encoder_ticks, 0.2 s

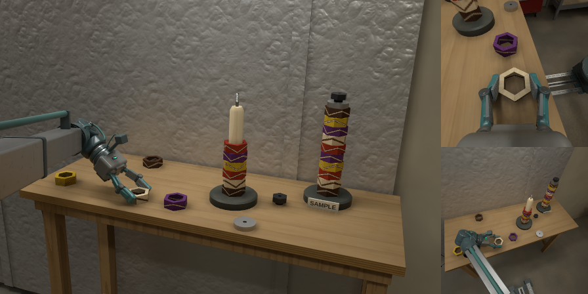R joints -21 80 239 242 -49 -106 -65, 895 142 21, -10 -81 -57, -99 12 0, 55. Torso joints 567. Camera -42 -410 506, 90 31 -31, 34 -94 3
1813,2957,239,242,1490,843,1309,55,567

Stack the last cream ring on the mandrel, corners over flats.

1813,2957,239,242,1490,843,1309,43,567
